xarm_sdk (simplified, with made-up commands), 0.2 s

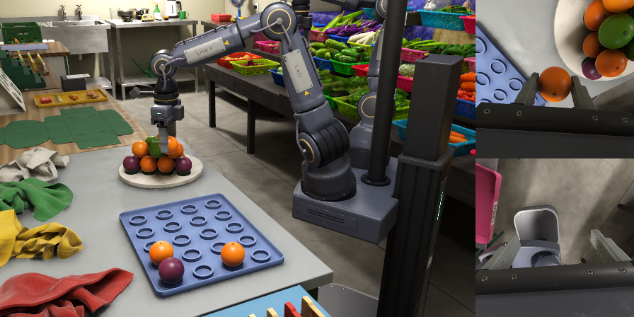R 385 -225 330, 0 0 -100, 0 -100 0, 110. L 423 429 142, 0 1 -100, 38 -93 -1, 48. Base. Camera -442 1309 586, 54 -76 -37, -81 -58 0
right.set_servo_cartesian([384.8, -225.2, 329.8, -180.0, 0.1, -0.1])
right.set_gripper_position(850)
left.set_servo_cartesian([422.8, 428.9, 141.7, -179.6, 0.0, 22.1])
left.set_gripper_position(371)
base.move(0.0, 0.0, 0.0)

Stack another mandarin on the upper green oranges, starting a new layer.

right.set_servo_cartesian([384.7, -225.3, 329.9, -180.0, 0.0, -0.1])
left.set_servo_cartesian([464.6, 395.6, 152.1, -179.9, -0.1, 22.1])
left.set_gripper_position(344)
base.move(0.1, -0.1, 0.0)
